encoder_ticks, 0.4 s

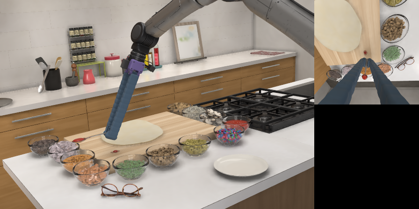R joints -16 49 69 27 51 -75, 911 395 132, 13 40 -91, -97 25 -3, 5. Torso joints 228. Camera -401 1040 602, 81 -54 -25, -57 -82 -7
1870,2603,2835,2352,2629,1192,5,228

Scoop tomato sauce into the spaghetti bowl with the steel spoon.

1799,2598,2776,2129,2658,1328,0,228
